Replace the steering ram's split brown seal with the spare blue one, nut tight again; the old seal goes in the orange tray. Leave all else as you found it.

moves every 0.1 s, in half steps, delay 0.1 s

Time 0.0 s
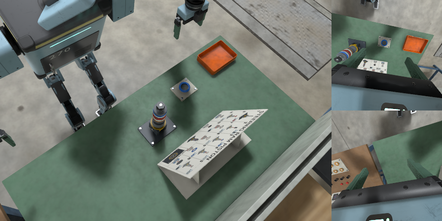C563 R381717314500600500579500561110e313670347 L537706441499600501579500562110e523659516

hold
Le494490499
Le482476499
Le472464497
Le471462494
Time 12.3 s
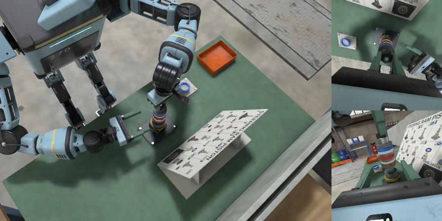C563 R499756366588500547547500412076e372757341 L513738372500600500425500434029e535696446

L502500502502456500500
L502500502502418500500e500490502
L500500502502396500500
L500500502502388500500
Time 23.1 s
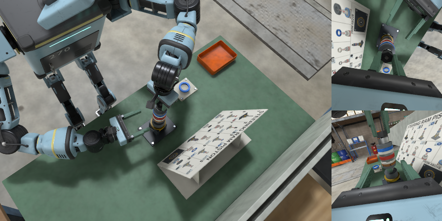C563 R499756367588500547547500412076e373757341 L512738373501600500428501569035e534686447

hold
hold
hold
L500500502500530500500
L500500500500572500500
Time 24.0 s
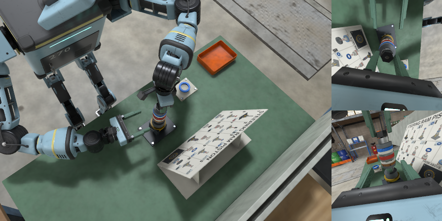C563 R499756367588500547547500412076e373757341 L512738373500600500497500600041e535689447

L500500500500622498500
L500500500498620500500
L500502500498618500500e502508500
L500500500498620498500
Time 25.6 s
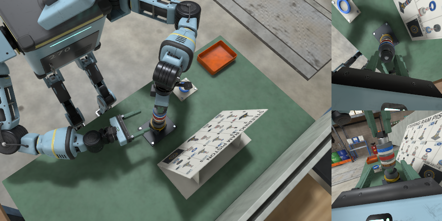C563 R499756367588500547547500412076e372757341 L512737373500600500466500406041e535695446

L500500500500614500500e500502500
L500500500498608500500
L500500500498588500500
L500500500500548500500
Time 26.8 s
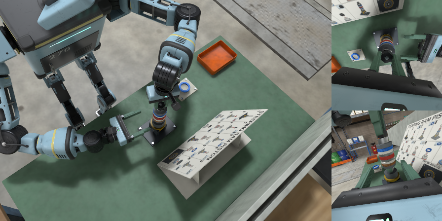C563 R499756367588500547547500412076e372757341 L512738373500600500404500472029e535696446

L502500500500424500500e501492504
L502500500500400500500
L502500500502390500500
L502500500502386500500e500494502
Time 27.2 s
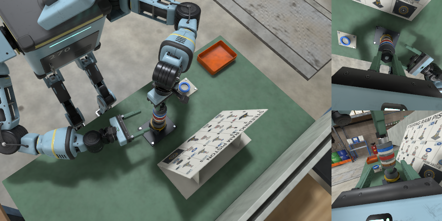C563 R499756367588500547547500412076e372757341 L512737373500600500442500418029e535695446

L500500500502384502500
L500500500502384502500
L500500500502386502500e500490502
L500500500502384502500
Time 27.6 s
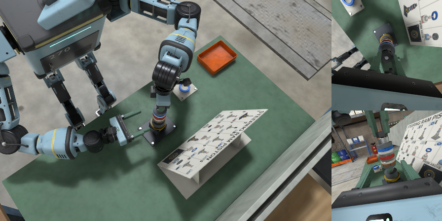C563 R499756367588500547547500412076e373757341 L512737373500600500524500403029e535694446

L500500498502384502500
L500500498502384502500
L500500498502382502500e498488500
L500500498502380502500
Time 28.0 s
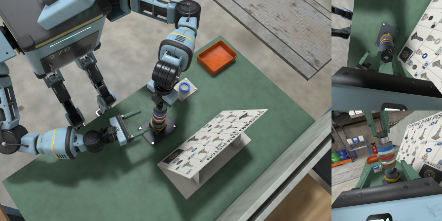C563 R499756367588500547547500412076e373757341 L512737373501600500589499455029e535692447

L500500498502380502500
L500500498501378504500
L502500498499378504500e500490502
L503500496500378502500
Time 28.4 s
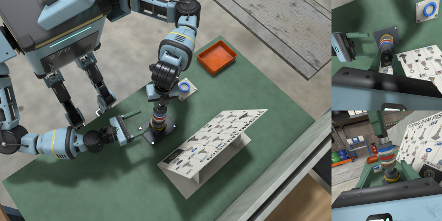C563 R499756367588500547547500412076e373757341 L512737373501600500591499541029e535690447

L503500496500378502500
L503500496500378502500e498490500
L502500498500378502500
L502500498500380502500
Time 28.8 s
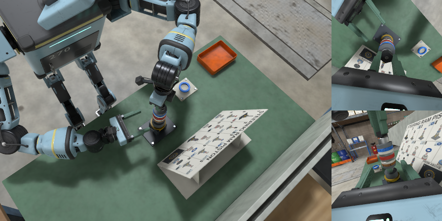C563 R499756367588500547547500412076e373757341 L512737373501600501525499597029e534688447

L502500498500380502500e499488504
L502500498499382504500
L502500498499388504500
L502500498500412502500
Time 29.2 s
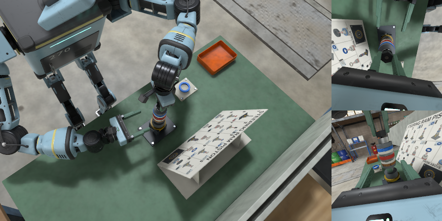C563 R499756367588500547547500412076e373757341 L512737373500600500442500582029e534687447

L502500498500456502500e498492500
hold
hold
hold
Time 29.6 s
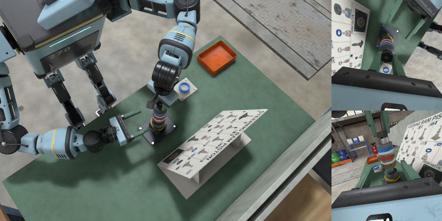C563 R499756367588500547547500412076e373757341 L512737373500600500428500569029e534685447

L502500500500500502512
hold
hold
L500500500
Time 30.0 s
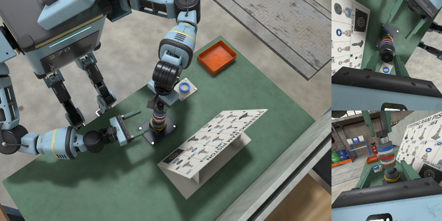C563 R499756367588500547547500412076e373757341 L513737373500600500427500569041e534686447

L500500500500520500500
L500500500500560498500
L500500500498594498500
L498500500498612500500e502506500
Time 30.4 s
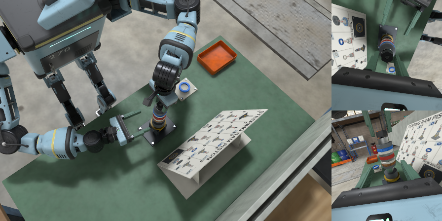C563 R499756367588500547547500412076e373757341 L512737373500600500459500591041e534687447

L500500500500618500500
L500500500500622500500
L500500500498622500500e502508500
L500502500498622500500
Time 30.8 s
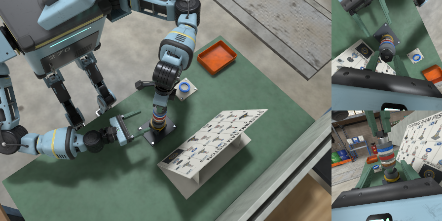C563 R499756367588500547547500412076e373757341 L512737373500600500545500589041e535689447

L500500500498620498500
L500500500498620498500e500506498
L500500500500620498500
L500500500500620498500
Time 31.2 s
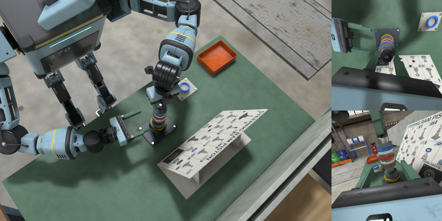C563 R499756367588500547547500412076e373757341 L512737373500600500598500521041e535691447

L500502500500622500500e500508498
L500500500498620500500
L500500500498618500500
L500500500498618498500e500506498
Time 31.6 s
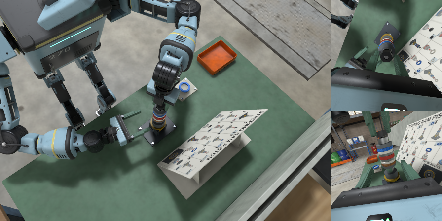C563 R499756367588500547547500412076e373757341 L512737373500600500578500437041e535693446

L500500500498616498500
L500500500500616498500
L500500500500614500500e500504500
L500500500498614500500
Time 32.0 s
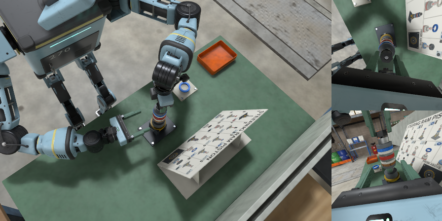C563 R499756367588500547547500412076e373757341 L512737373500600500503500400041e535694446

L502500500498614500500
L500502500500614498500e500504500
L500500500498614498500
L500498500498612500500
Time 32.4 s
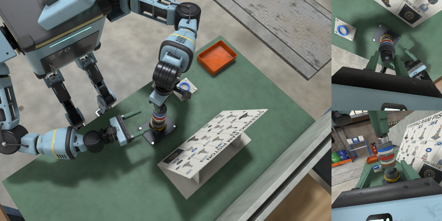C563 R499756367588500547547500412076e373757341 L512737373500600500427500432041e535695446

L500500500500598500500e500502500
L500500500500560500500
L500500500500522500500
hold
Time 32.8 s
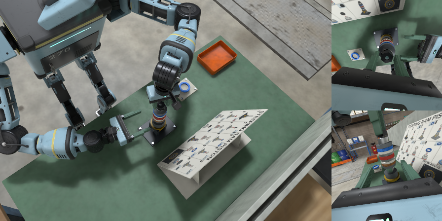C563 R499756367588500547547500412076e373757341 L512737373500600500404500472041e535695446

hold
L500500500500500500460
hold
hold
hold
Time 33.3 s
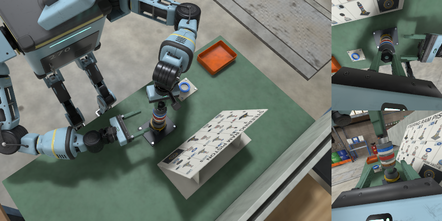C563 R499756367588500547547500412076e373757341 L512737373500600500404500472029e535696446

L502500500500492500500
L502500500500458500500
L502500500500418500500
L502500500502396500500e500494502
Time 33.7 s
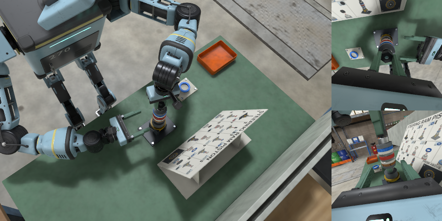C563 R499756367588500547547500412076e373757341 L512737373500600500412500453029e535696446

L502500500502388500500
L502500500502386500500
L500500500502384502500e500494500
L500500500502384502500
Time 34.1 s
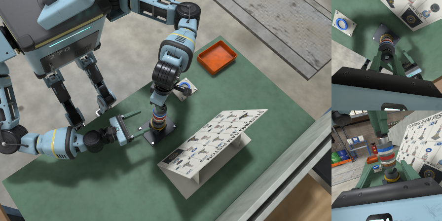C563 R499756367588500547547500412076e373757341 L512737373500600500474500403029e535694446

L500500500502384502500
L500500500502386502500e500492502
L500500500502384502500
L500500498502382502500
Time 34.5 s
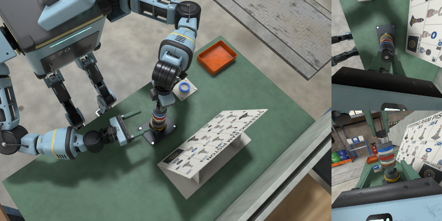C563 R499756367588500547547500412076e373757341 L512737373501600500556499417029e535693446

L500500498502382502500e499490504
L500500498502380502500
L500500498501380504500
L500500498501380504500e500494502
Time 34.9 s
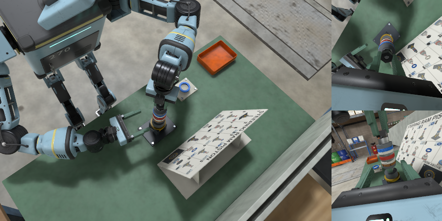C563 R499756367588500547547500412076e373757341 L512737373501600500600499491029e535691446

L500500498499380504500
L500500498500380502500e499488504
L502500498499378504500
L502500498499380504500
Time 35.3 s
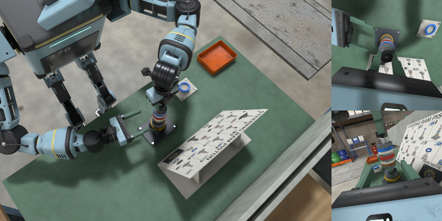C563 R499756367588500547547500412076e373757341 L512737373501600500569499572029e534689447

L502500498500378502500e499488504
L502500498500378502500
L502500498500380502500
L502500498500384502500
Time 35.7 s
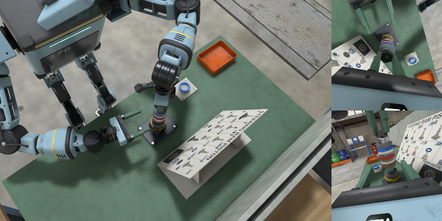C563 R499756367588500547547500412076e373757341 L512737373501600501487500599029e534687447

L502500498500390502500e499490504
L502500498500422502500
L502500498500464502500
hold
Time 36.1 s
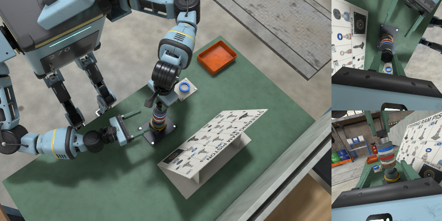C563 R499756367588500547547500412076e372757341 L512737373501600501429500570029e534686447

hold
L500500500500500500500
hold
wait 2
L500500500500500500512
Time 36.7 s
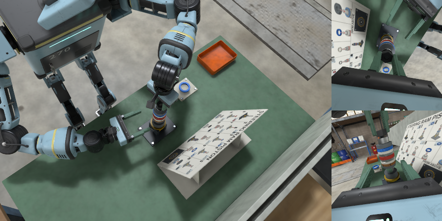C563 R499756367588500547547500412076e373757341 L512737373501600501428500569029e534686447

hold
hold
hold
L500500500500506500500
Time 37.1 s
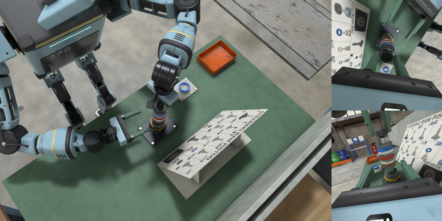C563 R499756367588500547547500412076e373757341 L512737373501600501427500569041e534686447

L500500500500540502500
L502500500500578502500
L502500500498604500500e502506500
L500500500498614500500
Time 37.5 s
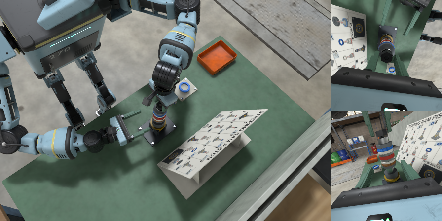C563 R499756367588500547547500412076e373757341 L512737373500600500459500591041e534687447

L500500500498620500500
L500502500500620498500
L500500500498620498500e500506498
L500500500498622500500
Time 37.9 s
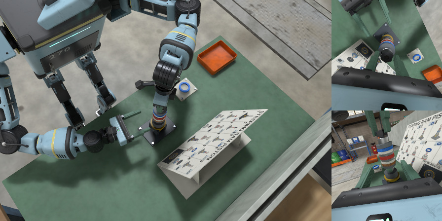C563 R499756367588500547547500412076e373757341 L512737373500600500544500590041e535690447

L500500500500622500500
L500502500500622498500e500508498
L500500500498622498500
L500500500498620498500e500506498
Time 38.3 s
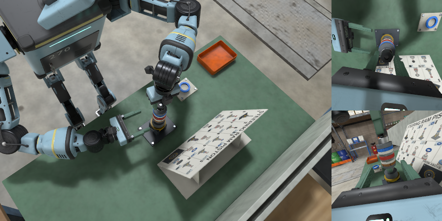C563 R499756367588500547547500412076e373757341 L512737373500600500598500521041e535692447

L500500500500618500500
L500500500500616500500e500502500
L500500500498616500500
L500498500498614498500
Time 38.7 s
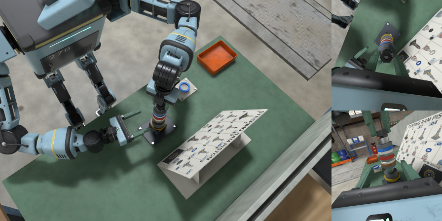C563 R499756367588500547547500412076e372757341 L512737373500600500579500438041e535693447

L500500500498614498500e500502500
L500500500498616500500
L500500500500616500500
L500502500500614498500
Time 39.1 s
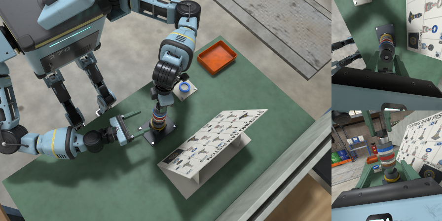C563 R499756367588500547547500412076e373757342 L512737373500600500506500400041e535694446

L500500500498616498500e500502500
L500500500498616500500
L500500500498612500500
L500502500500606500500e500502500
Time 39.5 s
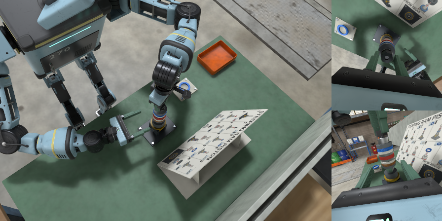C563 R499756367588500547547500412076e372757342 L512737373500600500429500430041e535696446

L500500500500586500500
L500498500498544500500
hold
L502500500500500500500
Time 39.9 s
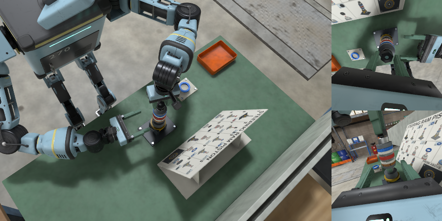C563 R499756367588500547547500412076e373757342 L512737373500600500404500472041e535696446

hold
hold
L498500500500500500460
hold
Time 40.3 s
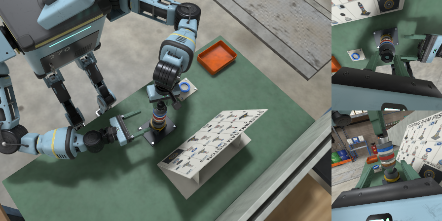C563 R499756367588500547547500412076e373757342 L512737373500600500404500472041e535696446

L500500500
hold
L502500500500480500500
L502500500500442500500
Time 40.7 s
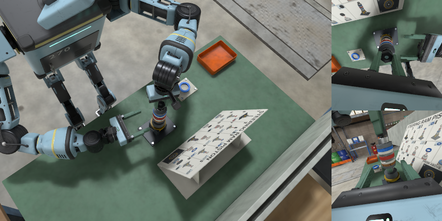C563 R499756367588500547547500412076e372757342 L512737373500600500404500471029e535696446

L502500500502408500500
L502500500502392500500e498492498
L502500500502388500500
L502500500502384500500
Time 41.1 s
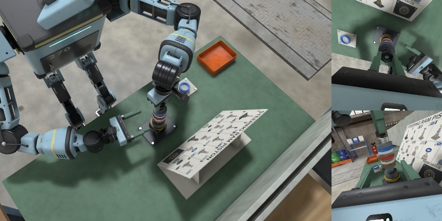C563 R499756367588500547547500412076e373757342 L512737373500600500444500417029e535695446

L502500500502384502500e500494500
L500500500502384502500
L500500500502384502500
L500500500502386502500e500492502
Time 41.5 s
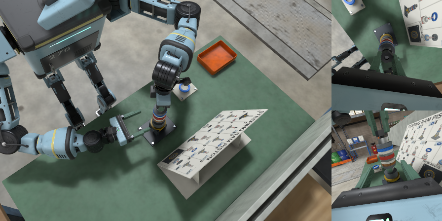C563 R499756367588500547547500412076e373757341 L512737373500600500526500403029e535694446

L500500500502386502500
L502500500502382502500
L500500500502378502500e499488504
L500500500502380502500
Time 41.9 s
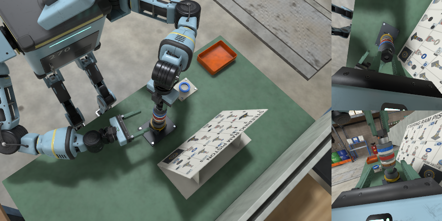C563 R499756367588500547547500412076e372757341 L512737373501600500590499457029e535692447

L500500500501380504500
L500500500501380504500
L500500500501380504500e500490502
L500500500499380504500
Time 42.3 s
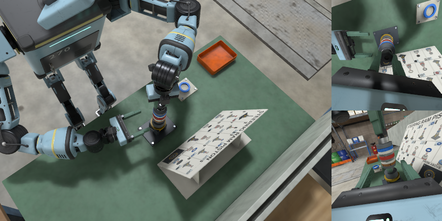C563 R499756367588500547547500412076e373757341 L512737373501600500590499543029e535690447

L500500498500378502500
L502500498499380504500e500492502
L502500498499380504500
L502500500500378502500
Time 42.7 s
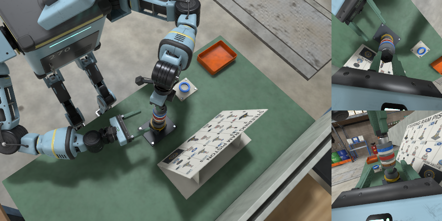C563 R499756367588500547547500412076e373757341 L512737373501600501523499597029e534688447

L502500500500380502500e499486504
L500500500500388502500
L500500500500402502500
L500498500500440500500
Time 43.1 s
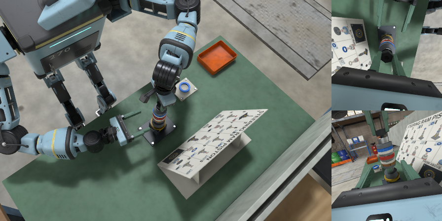C563 R499756367588500547547500412076e373757341 L512737373500600500442500581029e534686447

L500494500500476500500
L500494500500496500500
hold
hold
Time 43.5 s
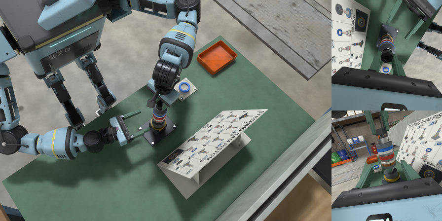C563 R499756367588500547547500412076e373757341 L512736373500600500428500569029e534686448

R500500500500500500497 L500484500
L499466504500502500500
L502462523500508500500
L505470548500514500500
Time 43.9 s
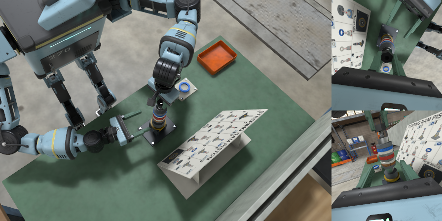C563 R499756366588500547547500412073e373757341 L512731374500600500429500570029e534684449

L509482577500524500500e525492568
L511494600500530500500e530500589
L511504610500534500500e530512599
L511512610502534500500e525520603
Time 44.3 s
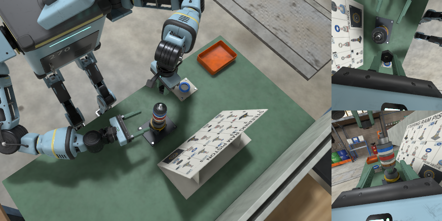C563 R499756367588500547547500412073e373757342 L514728391500600499443501582029e540684467

L511530602502534500500e520526598
L509556589502532500500e513536590
L505586566502526500500e509544569
L504606542500520500500e505546546
